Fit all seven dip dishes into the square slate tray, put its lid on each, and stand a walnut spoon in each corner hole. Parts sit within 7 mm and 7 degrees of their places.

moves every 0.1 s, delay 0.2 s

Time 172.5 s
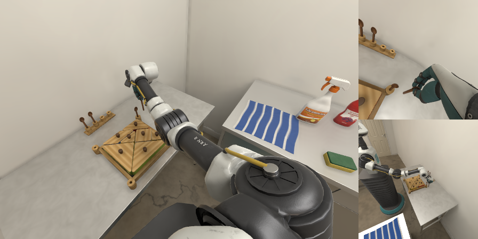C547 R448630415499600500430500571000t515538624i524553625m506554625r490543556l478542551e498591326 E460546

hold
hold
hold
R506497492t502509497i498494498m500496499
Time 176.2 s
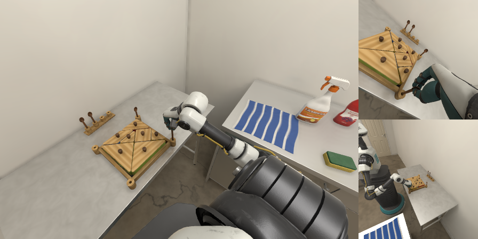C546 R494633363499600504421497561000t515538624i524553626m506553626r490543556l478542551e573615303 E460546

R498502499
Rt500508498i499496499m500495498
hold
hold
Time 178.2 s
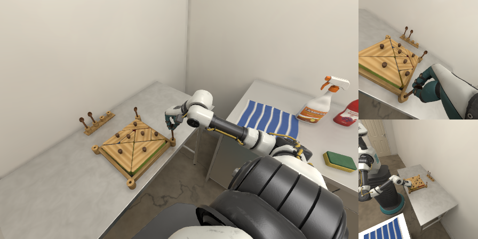C546 R494632363488599495421493561000t515539624i523552626m507553625r490543556l478542551e585601307 E460546

R499505499502500502500
R499505499502500502500
R498504499
R498504500
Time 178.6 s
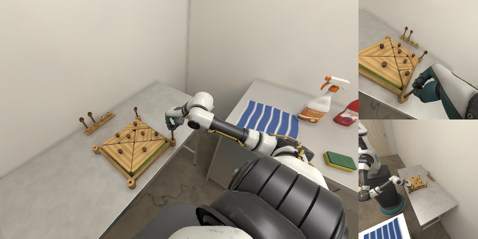C546 R494633363486599497421491561000t515539624i523552626m507553625r490543556l478542551e586601306 E460546

R498503500
hold
R499500499
Rt499507497
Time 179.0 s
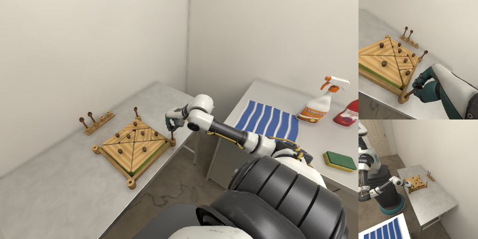C546 R494635363486599497421490561000t515539624i523552626m507553625r490543556l478542551e585603305 E460546

hold
hold
R498504500
R498510500
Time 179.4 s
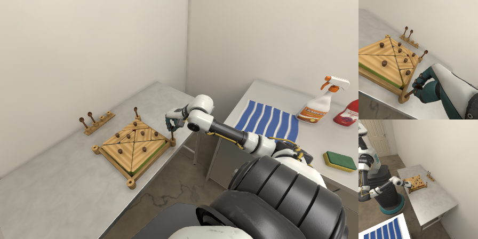C546 R494635363486599497421490561000t515539624i523552626m507553625r490543556l478542551e585603305 E460546

R498513499
R499512499
R499510499
R499507499t500505499i500498499m499496498
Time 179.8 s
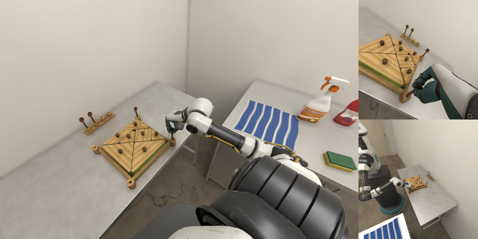C546 R494640363486599497421490561000t515539623i523551625m507553625r490543556l478542551e583608302 E460546

Rt500502500i500499500m500499500
R499499500t500499500i500501500m500501500
Rt500497500i500503500m500503500
Rt500495500i500506500m500505500
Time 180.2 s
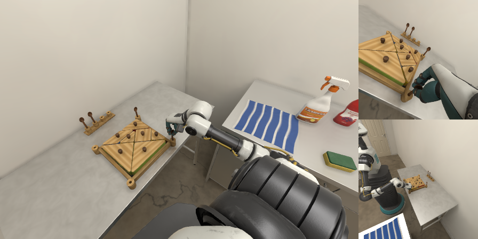C546 R494642363486599497421490561000t515539624i524552626m506554626r490543556l478542551e581611300 E460546

Rt500491500i500512501m500509500r500498504l500499504
R499497499t500495500i500508500m500507500r500499504l500499503
R499491499r500498507l501498505
R499485499m500501500l500500503
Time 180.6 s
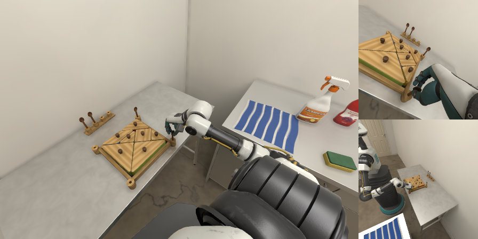C546 R494642363486599497421490561014t515532624i524561626m506561625r490542558l478541553e581610300 E460546

R499478499r500500504l500500503
R499475500t500498501i500502500m500501500r500500502l500500503
R498478500r500500502l500500502
R498484499t500499500
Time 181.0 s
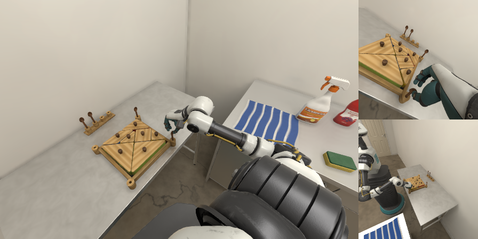C546 R494636363486599498421490561017t515531624i524562626m506563625r490541564l478540557e584605303 E460546

R498492499r500500501l501500501
Rr500500501l501499501
hold
hold
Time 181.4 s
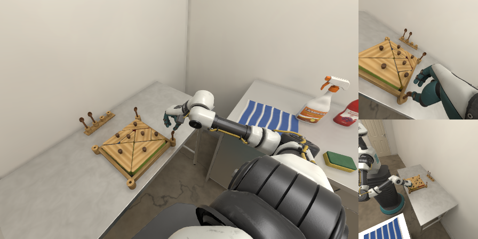C546 R494630363486599498421490561020t515530624i524564626m506564625r490540565l479540559e588597308 E460546

hold
hold
hold
hold
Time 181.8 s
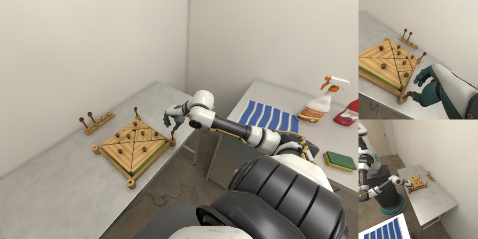C546 R494630363486599497421490561020t515530624i524564626m506564625r490540566l479539559e588597308 E460546

hold
B501501506
B504502520
B508504536
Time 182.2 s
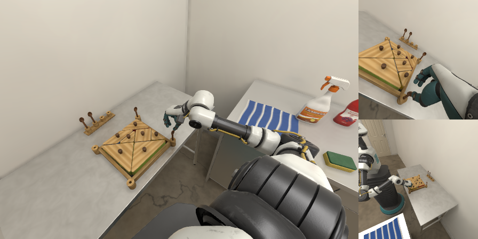C546 R494630363486599497421490561020t515530624i524564626m506564625r490540566l479539559e588598308 E460546

R496499501 B511506550
B514508560
B515509566
B515509567
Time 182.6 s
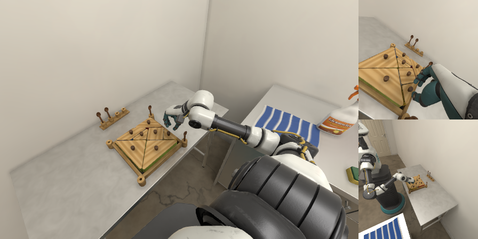C546 R493630363486599498421490561020t515529624i524564626m506564625r490540566l479539559e589598306 E460546

B514508564
B512507558
B509506547
B507504533
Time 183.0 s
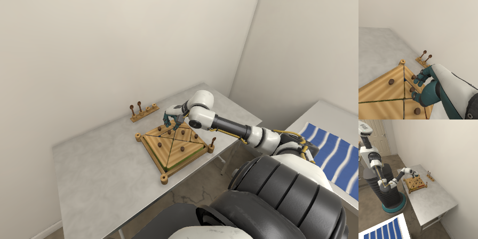C546 R494630362486599497421490561020t515530624i524564626m506564625r490540566l479539559e591598305 E460546

B504502517
hold
hold
hold
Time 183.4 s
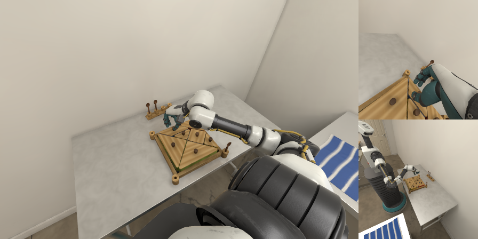C546 R494630363486599497421491561020t515530624i524564626m506564625r490540566l479539559e589597307 E460546

hold
hold
R497499502
R494498509500501499500
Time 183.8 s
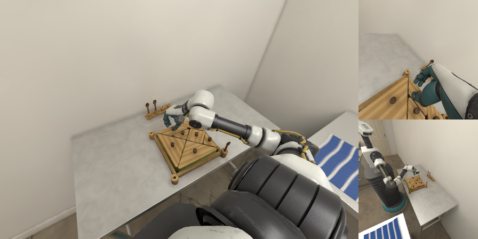C546 R494630363486599497421490561020t515530624i524564626m506564625r490540566l479539559e587597308 E460546

R490496518500503498500
R484494530500505498500
R479493541500506497500
R474494548500507496500
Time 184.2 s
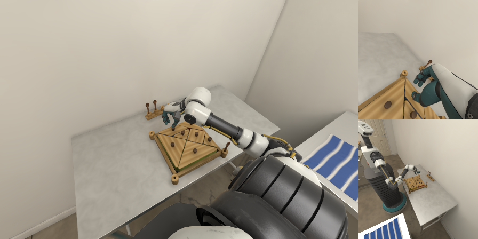C546 R491630368487599498423491563020t515529624i524564626m506564625r490540566l479539559e580606308 E460546

R472495552500507496500
R472497553501508496500
R473498552501508496500
R475500550501508495500
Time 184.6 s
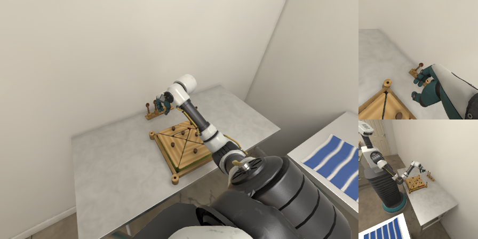C546 R481628389491600498429496570020t515529624i524564626m506564625r490540566l479539559e547618314 E460546

R476501549502508496500
R479503545502507496500
R482504541502507497500
R486503532502505497500
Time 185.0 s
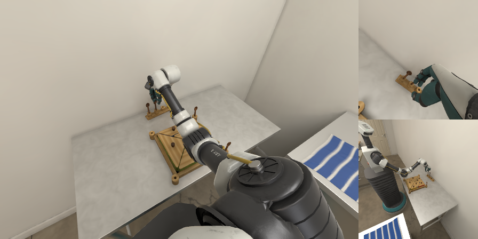C546 R471629410497600498437499577020t515529624i524564626m506564625r490540566l479539559e520609322 E460546

R491502521502504498500
R496501511
R500500504
hold
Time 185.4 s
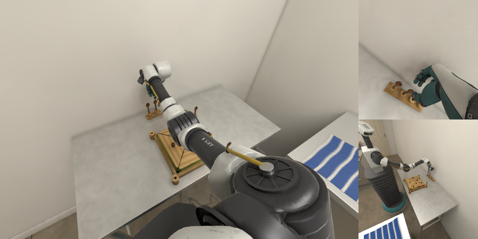C546 R465631421500600499441501581020t515529624i524564626m506564625r490540566l479539559e507595328 E460546

hold
hold
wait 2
R502498499
R502497499
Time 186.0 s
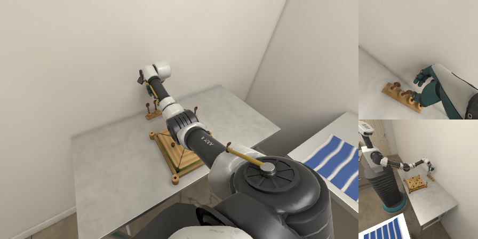C546 R465631422500600500442500581020t515529624i524564626m506564625r490540566l479539559e506594329 E460546

hold
hold
R500505497
R501512497
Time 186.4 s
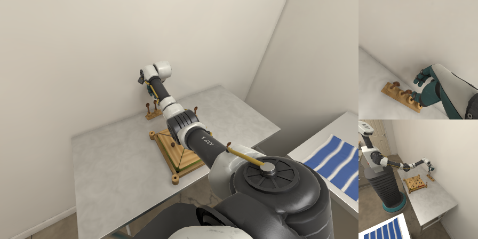C546 R466631423500600500442500581020t515529624i524564626m506564625r490540566l479539559e506594329 E460546

R501517497
R501517498501500500500t500504500i500494500m500495500
R500515497
R500511497t500504500i500494500m500495500
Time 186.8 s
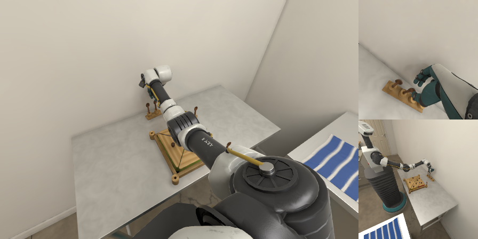C546 R466636422500600500442500581020t515530624i524564626m506564625r490540566l479539559e507595329 E460546

R500505498t500504500i500494500m500494500
Rt500504500i500494500m500495500
Rt500504500i500493499m500494499
Rt500504500m500495499
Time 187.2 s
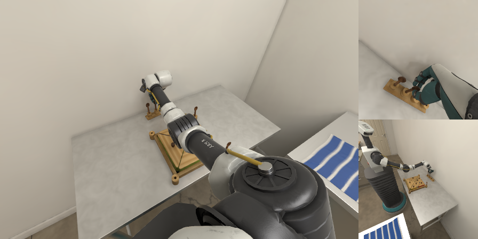C546 R466641422500600500442500581007t515535624i524556626m506557626r490540566l479539559e507597328 E460546

Rt500502499i499498499m500499499
Rt501507498i499497499m500498499r500500498l500500499
Rt501509497m499497498r500500497l501500497
hold
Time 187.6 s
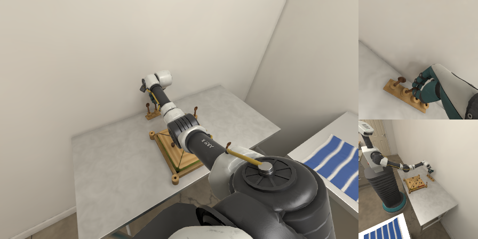C546 R466641422500600500442500581003t515536625i524552626m507554625r490540566l479539559e507597328 E460546

Rt501509497i499495498m500495498r500500497l501500497
R500497498r500500497
R500490498l500500498
R500483498r500500497l500500498
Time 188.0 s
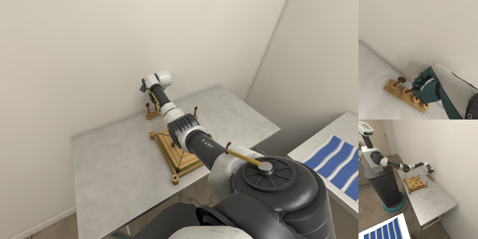C546 R466641422500600500442500581000t515538624i524552626m506554625r490540562l479539556e507597328 E460546

R500478498
R500478498m499496498r500501497l500501498
R500479498
R500480498
